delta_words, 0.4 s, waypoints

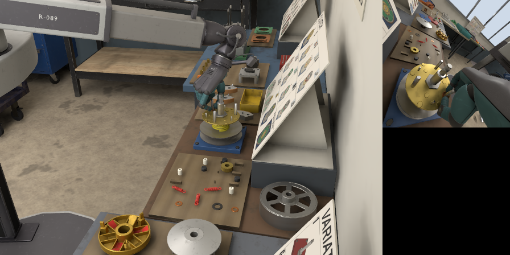R 40 580 1108, 1 100 0, -74 1 -68, 0, tips 18 34 104, 19 60 104, 7 33 70, -8 29 65, -17 31 57. Base. Camera 660, -2 50 87, 100 4 0

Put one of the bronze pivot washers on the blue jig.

R right 0 open 5t500496500i499508502m500501505r500500505l500499504 B500500500
